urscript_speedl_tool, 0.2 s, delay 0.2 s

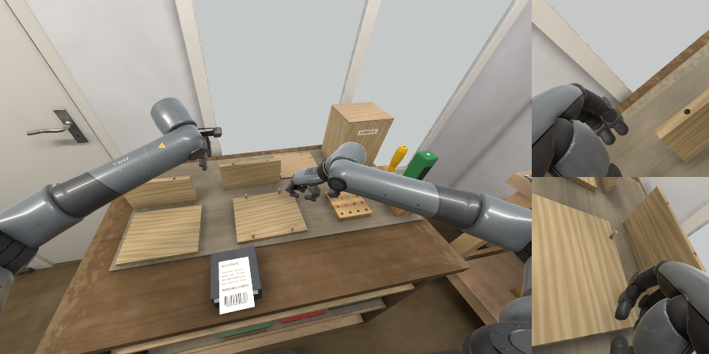R 123 502 439, 6 100 5, -86 3 50, 7, tips 17 29 108, 25 63 109, 6 44 75, -13 40 66. L -198 390 504, 0 100 0, 13 0 -99, 49, tips 17 -14 124, 27 -80 124, 6 -80 124, -16 -81 121. Base. Head -8 43. Camera 576, 0 68 73, 100 0 0

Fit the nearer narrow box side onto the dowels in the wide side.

speedl(in_tool([-0.106, 0.022, 0.002, 0.06, -0.07, 0.34]), a=5) # right
rq_move(235) # right
set_thumb([0.000, 0.000, 0.000]) # right
set_index([0.000, 0.000, 0.000]) # right
set_middle([0.000, 0.000, 0.000]) # right
set_ring([0.000, 0.000, 0.000]) # right
speedl(in_tool([0.066, -0.013, 0.006, 0.00, 0.00, -0.02]), a=5) # left
rq_move(123) # left
set_thumb([0.000, 0.000, 0.000]) # left
set_index([0.000, 0.000, 0.000]) # left
set_middle([0.000, 0.000, 0.000]) # left
set_ring([0.000, 0.000, 0.000]) # left
set_base([0.000, 0.000, 0.00])
set_head([0.00, 0.00])
